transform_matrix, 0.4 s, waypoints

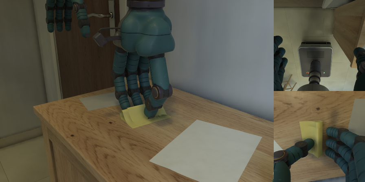R 628 -523 30, 2 6 -100, 15 99 6, 33, tips 0 -30 230, 37 31 234, 0 31 234, -37 31 234. L 650 -59 186, 0 0 -100, 0 -100 0, 202, tips 0 120 232, 37 -117 234, 0 -117 234, -37 -117 234. Camera 252 -994 279, 57 75 -34, 80 -61 -2
right matrix: -0.988 0.154 0.016 0.628 0.154 0.986 0.060 -0.523 -0.006 0.062 -0.998 0.030; gripper: 0.033; thumb: 0.000 -0.030 0.230; index: 0.037 0.031 0.234; middle: 0.000 0.031 0.234; ring: -0.037 0.031 0.234
left matrix: 1.000 0.000 -0.003 0.650 0.000 -1.000 0.001 -0.059 -0.003 -0.001 -1.000 0.186; gripper: 0.202; thumb: 0.000 0.120 0.232; index: 0.037 -0.117 0.234; middle: 0.000 -0.117 0.234; ring: -0.037 -0.117 0.234

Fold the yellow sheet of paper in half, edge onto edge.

right matrix: -0.988 0.148 0.041 0.629 0.153 0.966 0.210 -0.523 -0.008 0.213 -0.977 0.040; gripper: 0.054; thumb: 0.000 -0.045 0.232; index: 0.037 0.037 0.234; middle: 0.000 0.037 0.234; ring: -0.037 0.036 0.234
left matrix: 1.000 0.001 -0.001 0.650 0.001 -1.000 0.001 -0.059 -0.001 -0.001 -1.000 0.186
